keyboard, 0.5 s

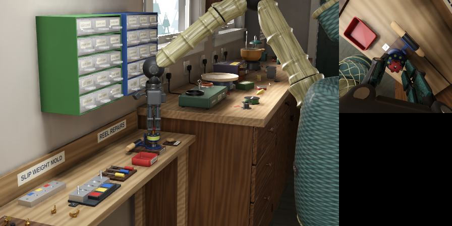R -62 491 1847, 0 100 1, -9 -1 100, 44. Camera 606, 0 23 97, 100 -1 0

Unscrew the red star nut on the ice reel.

> a1 f1 e60 j1
